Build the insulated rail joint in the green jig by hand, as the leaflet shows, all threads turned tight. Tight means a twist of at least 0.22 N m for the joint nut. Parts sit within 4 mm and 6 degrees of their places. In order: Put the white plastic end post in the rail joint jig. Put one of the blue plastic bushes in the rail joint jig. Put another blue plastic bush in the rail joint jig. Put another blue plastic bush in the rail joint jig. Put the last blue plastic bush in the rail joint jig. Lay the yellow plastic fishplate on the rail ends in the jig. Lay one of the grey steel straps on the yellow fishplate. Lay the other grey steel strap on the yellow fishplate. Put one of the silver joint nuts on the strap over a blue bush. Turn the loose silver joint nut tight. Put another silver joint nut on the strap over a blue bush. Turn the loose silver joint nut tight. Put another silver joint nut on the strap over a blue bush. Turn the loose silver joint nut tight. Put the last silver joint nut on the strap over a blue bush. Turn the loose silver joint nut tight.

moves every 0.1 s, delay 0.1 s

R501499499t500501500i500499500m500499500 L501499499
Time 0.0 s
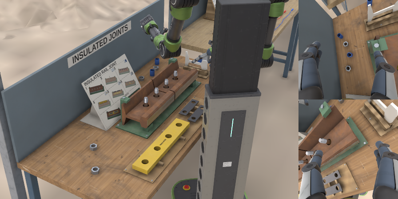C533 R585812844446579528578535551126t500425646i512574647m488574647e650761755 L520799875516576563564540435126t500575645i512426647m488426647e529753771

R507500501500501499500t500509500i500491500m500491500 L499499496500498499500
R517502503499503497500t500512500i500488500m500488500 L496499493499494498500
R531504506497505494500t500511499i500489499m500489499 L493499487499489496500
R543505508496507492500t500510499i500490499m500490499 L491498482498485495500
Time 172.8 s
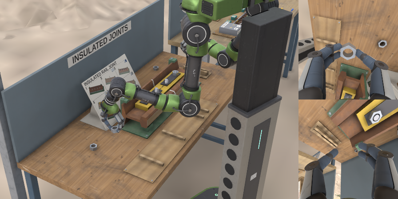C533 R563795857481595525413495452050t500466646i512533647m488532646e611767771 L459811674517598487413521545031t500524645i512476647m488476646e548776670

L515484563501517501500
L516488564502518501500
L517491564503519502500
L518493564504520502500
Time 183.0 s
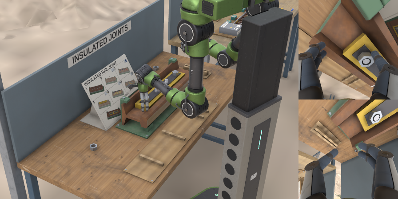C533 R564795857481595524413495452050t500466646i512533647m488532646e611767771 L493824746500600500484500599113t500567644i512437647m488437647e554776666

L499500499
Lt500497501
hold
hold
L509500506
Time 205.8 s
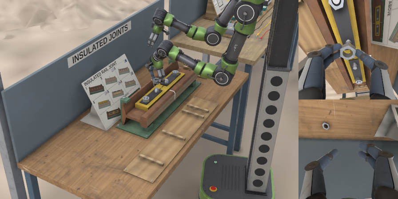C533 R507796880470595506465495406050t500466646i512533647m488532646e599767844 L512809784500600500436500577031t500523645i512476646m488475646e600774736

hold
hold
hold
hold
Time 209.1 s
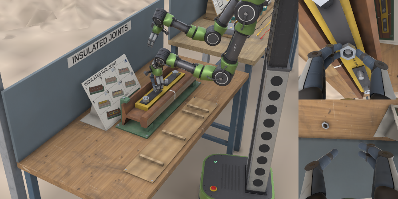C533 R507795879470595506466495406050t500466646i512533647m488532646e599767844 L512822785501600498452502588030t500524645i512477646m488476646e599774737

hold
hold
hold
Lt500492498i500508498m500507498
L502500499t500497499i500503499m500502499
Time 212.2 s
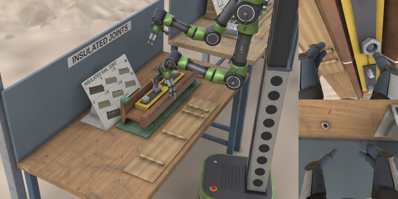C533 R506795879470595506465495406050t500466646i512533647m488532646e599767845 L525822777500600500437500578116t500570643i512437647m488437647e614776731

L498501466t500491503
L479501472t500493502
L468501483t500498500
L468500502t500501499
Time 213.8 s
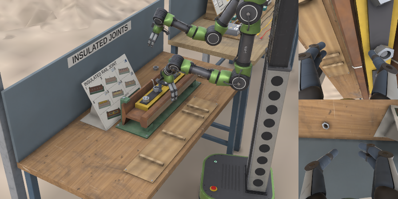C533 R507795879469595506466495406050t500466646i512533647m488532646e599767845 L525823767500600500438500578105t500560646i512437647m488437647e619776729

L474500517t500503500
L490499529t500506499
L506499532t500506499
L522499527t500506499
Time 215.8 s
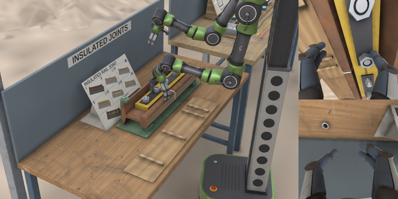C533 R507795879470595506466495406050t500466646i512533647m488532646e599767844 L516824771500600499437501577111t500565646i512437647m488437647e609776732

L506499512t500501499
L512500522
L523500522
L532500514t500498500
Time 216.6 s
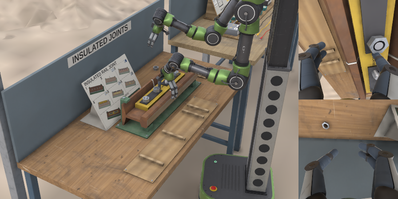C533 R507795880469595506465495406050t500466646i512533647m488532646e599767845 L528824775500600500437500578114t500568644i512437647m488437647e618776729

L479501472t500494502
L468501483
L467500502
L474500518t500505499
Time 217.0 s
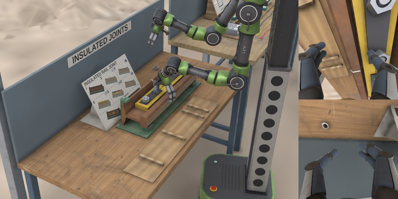C533 R507795879470595506466495406050t500466646i512533647m488532646e599767845 L521825766500600500437500578104t500558647i512437647m488437647e616776729

L491499528t500504499
L507499531t500506499
L523499526t500506498
L532499516t500502499
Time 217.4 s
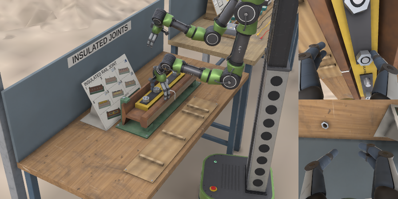C533 R506795879470595506466495406050t500466646i512533647m488532646e599767844 L517825776500600499436501577112t500566645i512437647m488437647e609776732

L527500507t500498500
L515500501t500496501
Lt500495502
Lt500495501
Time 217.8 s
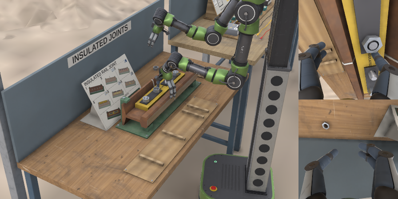C533 R507795879469595506465495406050t500466646i512533647m488532646e599767845 L525825779500600499437500578113t500567644i512437647m488437647e615776731

Lt500496501
L502500497
L508500491t500497501
L514500483
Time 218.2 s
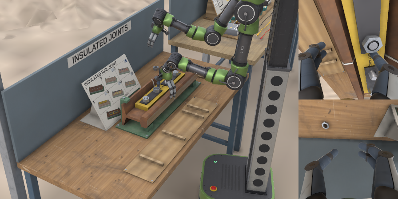C533 R506795879470595506466495406050t500466646i512533647m488532646e599767845 L525825779500600500437500578110t500564645i512437647m488437647e615776731

L512499475
L504499471
L492499473
L484499477
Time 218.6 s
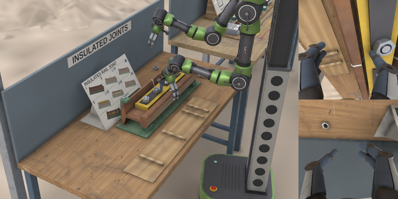C533 R507795879469595506466495406050t500466646i512533647m488532646e599767845 L528825771500600500438500578107t500561646i512437647m488437647e620776728

L483496483t500502500
L487492487t500498499i500504500m500503500
L493486493t500490499i500512500m500511500
L496480499i500512500m500511500
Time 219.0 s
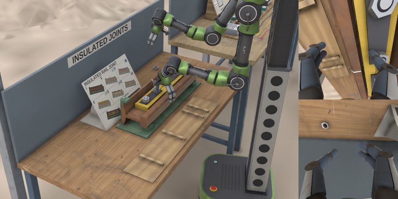C533 R506795879470595506466495406050t500466646i512533647m488532646e599767844 L523824765501600500437500578103t500560646i512439647m488439647e617776729

L494482510500497500500t500489500i500512500m500511500
L491489519500495500500t500488500i500512500m500511500
L488496526500493500500t500488500i500512500m500511500
L487499528500493500500t500488500i500512500m500511500
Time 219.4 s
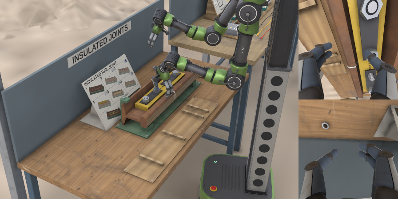C533 R507795879470595506466495406050t500466646i512533647m488532646e599767844 L520818769500600500434500575074t500545646i512455647m488453647e614776730

L488500528500493500500t500489500i500512500m500512500
L488500528500493501500t500495500i500505500m500511500
L488500528500492501500t500496500i500505500m500505500
L489500526500493501500i500501500m500501500
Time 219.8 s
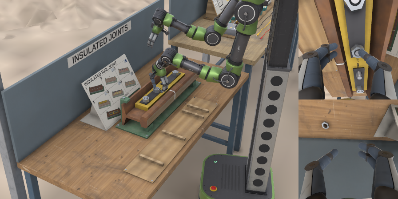C533 R506795879470595506466495406050t500466646i512533647m488532646e599767844 L515819779500600499428501569051t500534646i512466647m488466647e607775733

L493504518501495500500t500491498i500507499m500505499
L497509508t500499500i500502500m500502500
L500513501
L501514499m500501500
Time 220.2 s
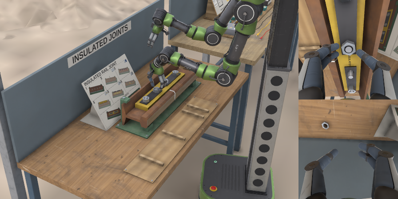C533 R507795879470595506466495406050t500466646i512533647m488532646e599767844 L512821785501600500424500565043t500530645i512470646m488469647e603774736

L501512499t500501500m500501500
L501508499
L501504500
hold
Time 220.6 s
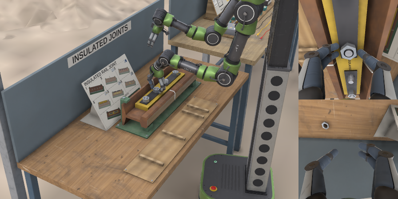C533 R507795879470595506466495406050t500466646i512533647m488532646e599767844 L512825785500600500424500565045t500532645i512469647m488470647e603775736

L501500500
Lt500496500i500504500m500504500
Lt500495500i500505500m500505500
Lt500495500i500505500m500505500
Lt500495500i500505500m500505500
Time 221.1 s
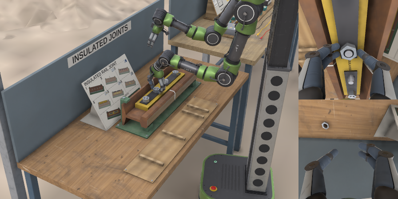C533 R507795879470595506466495406050t500466646i512533647m488532646e599767844 L512825785500600500424500565039t500529645i512472647m488472647e604775736

Lt500501500i500505500m500505500
Lt500501500i500505500m500505500
Li500505500m500505500
Lt500499500i500501500m500501500
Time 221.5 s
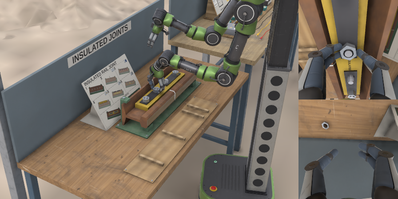C533 R506795879470595506466495406050t500466646i512533647m488532646e599767844 L512825785500600500424500565034t500528646i512477647m488478647e604775736

Lt500489497i500506498m500506498
Lt500481494i500511496m500512496
Lt500477491i500516494m500516494
Lm500517494
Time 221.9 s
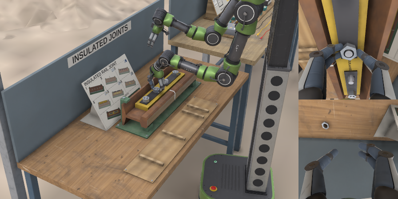C533 R507795879470595506466495406050t500466646i512533647m488532646e599767844 L512825785500600500424500565030t500526645i512479646m488479647e604775736

Lt500478492i500517494m500519493
Lt500478492
Lt500476491i500518494m500520493
Lt500473489i500520493m500522491
L502498500500502500500t500472488i500521492m500523490
L502499500500513500500
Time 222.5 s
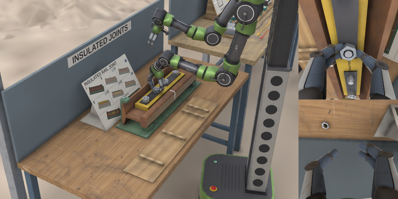C533 R506795879470595506466495406050t500466646i512533647m488532646e599767844 L512825785501600500424500565028t500525644i512481646m488480646e603775736

L502499500500526500500
L502499499500534501500
L502499500500537501500
L502498500501533500500
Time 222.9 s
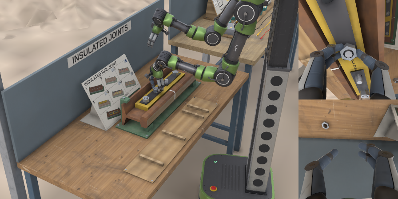C533 R506795879470595506466495406050t500466646i512533647m488532646e599767844 L512825785500600499447501584028t500525644i512481646m488480646e602774736

L502498500501529500500
L502498499501525500500
L502498499500524500500
L502498500500523500500
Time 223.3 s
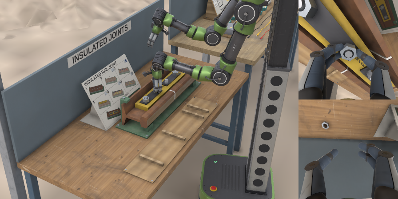C533 R506795879470595506466495406050t500466646i512533647m488532646e599767844 L512825785500600500479500598028t500525644i512481646m488480646e597773737

L502498499500523500500
L502498499500523500500
L502498499500523499500
L502498499500523499500
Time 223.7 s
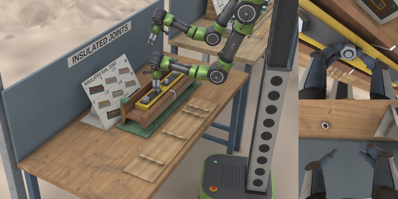C533 R506795879470595506465495406050t500466646i512533647m488532646e599767844 L512826785500600499507501600027t500525644i512481646m488480646e593772738

L503498499500522499500
L503498499501516500500
hold
L503498498500504500500
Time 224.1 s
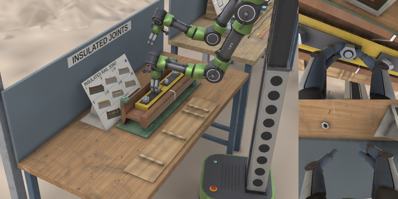C533 R506796879470595506466495406050t500466646i512533647m488532646e599767844 L512825785500600500529500596027t500525644i512482646m488480646e589770739

hold
hold
R502502501500497499500t500498500i500502500m500503500 Lt500478492i500514494m500518493
R503505503500493497500 L504497498t500492498i500505498m500506498
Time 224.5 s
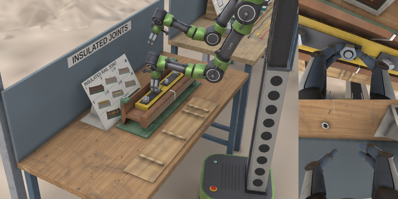C533 R506795879470595506466495406050t500466646i512533647m488532646e599767844 L511825785500600499529501596027t500525644i512482646m488480646e589770740

R504510507499488495500 L504488498t500501500i500499500m500499500
R504513509499485494500 L504479497501502500500t500502500i500498500m500498500
R505517512499483494500 L502471489502500503500t500502500i500497500m500497500
R505519514499481494500 L500472480504497507500t500503500i500497500m500496500
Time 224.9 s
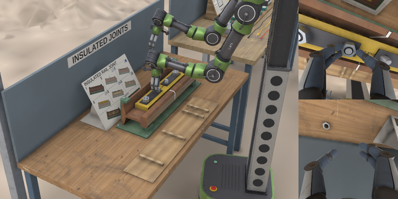C533 R507800882475597501480496402053t500464646i512534647m488535646e600767846 L512821785500600500531500595032t500528645i512480646m488478646e589770739

R505520515500480494500 L499479470506494512500t500507500i500489500m500490500
R505521517501480493500 L500487464507493515500t500505500i500489500
R505522518501480494500 L502491461507492516500
R505523520501480494500 L504491460506491517500m500497500
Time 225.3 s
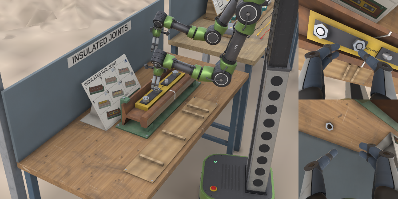C533 R509807888484599496504496400053t500464646i512534647m488535646e601767848 L511814774485599507524497597047t500534645i512470646m488469646e597773734

R506525521502480495500 L505489460505491517500
R506527523503480495500 L507488461504491517500
R507530525503480495500 L508487465502491516500
R506534527504480496500 L508488469501492514500
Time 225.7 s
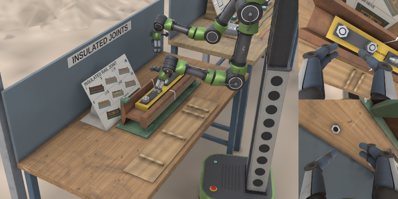C533 R511817896493600495529497404053t500464646i512534647m488535646e601767851 L512810760463592511514494599049t500534645i512467646m488468646e613776729

R507540529504481496500 L507490476500494511500
R507545528505482497500 L505492483500496508500
R506547522504486498500 L504495491500497505500
R504545515503491499500 L502497496
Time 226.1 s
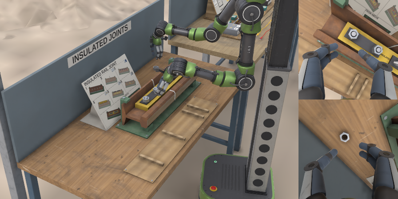C533 R513832906499600498550499414054t500464646i512534647m488535646e601766855 L514806752451587508508495600049t500534645i512467646m488468646e624776729

R503536507502495500500
R502526503
R501514500
hold
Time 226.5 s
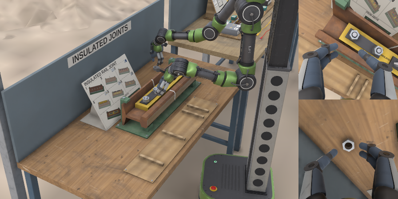C533 R514845909500600500556500417054t500464646i512534647m488535646e599765857 L514806752450586508507495600049t500534645i512467646m488468646e626776729

hold
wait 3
R501499499
R501499498
hold
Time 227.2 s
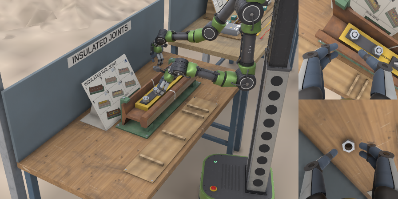C533 R514846909500600501556501417054t500464646i512534647m488535646e598764857 L514806752450586508507495600049t500534645i512467646m488468646e626776729

hold
hold
R500508499t500504500i500496500m500496500
R499517499499500499500t500503499i500498500m500498500
R499523499t500507498i500495499m500495499
